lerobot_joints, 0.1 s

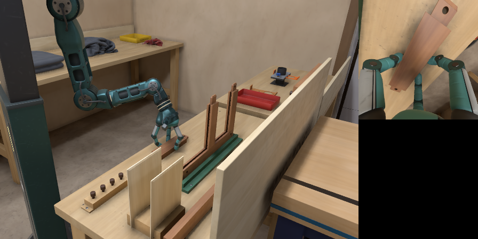R joints 30 0 106 -26 -75 -139, 362 -214 802, 0 0 -100, -33 94 0, 54, tips 0 -46 153, 26 15 150, -26 15 150. Torso joints 701. Base. Camera -242 -1106 1422, 54 73 -43, 81 -58 3
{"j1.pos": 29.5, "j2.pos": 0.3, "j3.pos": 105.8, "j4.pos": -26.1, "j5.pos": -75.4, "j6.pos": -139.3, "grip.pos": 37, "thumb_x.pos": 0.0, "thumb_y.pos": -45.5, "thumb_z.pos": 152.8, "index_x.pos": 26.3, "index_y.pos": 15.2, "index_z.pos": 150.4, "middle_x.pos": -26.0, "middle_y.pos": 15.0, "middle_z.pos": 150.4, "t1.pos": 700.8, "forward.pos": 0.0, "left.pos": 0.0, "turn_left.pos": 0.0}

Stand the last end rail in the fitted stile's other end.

{"j1.pos": 29.5, "j2.pos": 0.3, "j3.pos": 105.7, "j4.pos": -26.0, "j5.pos": -75.3, "j6.pos": -139.3, "grip.pos": 25, "thumb_x.pos": 0.0, "thumb_y.pos": -23.8, "thumb_z.pos": 147.7, "index_x.pos": 14.6, "index_y.pos": 7.8, "index_z.pos": 146.0, "middle_x.pos": -15.3, "middle_y.pos": 8.6, "middle_z.pos": 145.9, "t1.pos": 700.7, "forward.pos": 0.0, "left.pos": 0.0, "turn_left.pos": 0.0}
